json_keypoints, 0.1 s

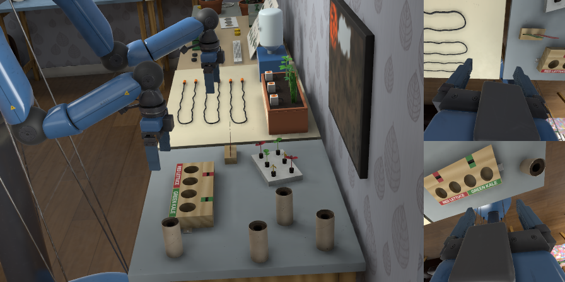R 448 -112 211, 0 0 -100, 0 -100 0, 94. L 497 402 211, 0 0 -100, 0 -100 0, 94. Base. Camera 867 -1322 880, -20 87 -45, 98 18 -9
{"right": {"points": [448.1, -112.5, 331.4, 448.0, -55.4, 211.4, 448.0, -169.4, 211.4]}, "left": {"points": [496.7, 401.8, 331.0, 496.6, 344.8, 210.9, 496.6, 458.8, 211.0]}, "base": [0.0, 0.0, 0.000]}

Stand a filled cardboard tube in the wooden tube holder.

{"right": {"points": [447.1, -112.1, 331.7, 447.1, -55.1, 211.7, 447.1, -169.1, 211.7]}, "left": {"points": [495.9, 402.0, 331.3, 495.8, 345.0, 211.3, 495.8, 459.0, 211.3]}, "base": [29.2, -3.7, 0.064]}
